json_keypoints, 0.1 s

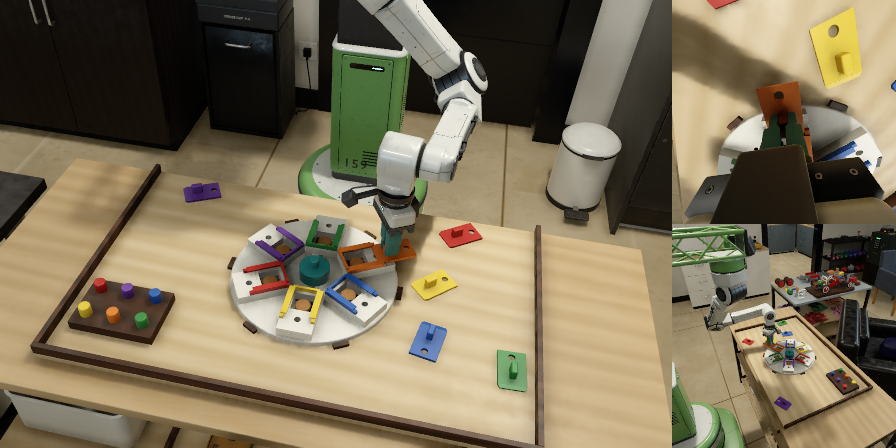R 567 153 63, 0 0 -100, 87 49 0, 11. Base. Camera 1524 223 986, -73 -14 -67, -21 98 3
{"arm": {"points": [566.4, 152.5, 182.6, 553.3, 145.2, 62.5, 580.1, 160.5, 62.6]}, "base": [0.0, 0.0, 0.000]}

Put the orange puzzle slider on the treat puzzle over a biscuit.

{"arm": {"points": [577.1, 133.1, 183.3, 568.6, 128.4, 63.2, 586.3, 138.5, 63.3]}, "base": [0.1, -0.1, 0.000]}
